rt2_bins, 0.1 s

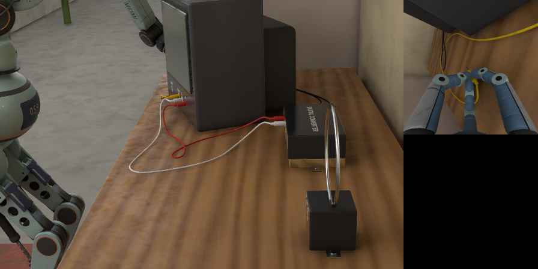R 584 271 27, 77 -32 -56, -51 22 -83, 4, tips 0 -7 144, 11 3 146, -11 3 146. Base. Camera 765 -1733 569, -10 93 -35, 99 8 -6

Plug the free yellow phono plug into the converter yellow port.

0 128 128 134 128 128 128 255 128 128 128 128 128 128 128 128 128 128 128 128
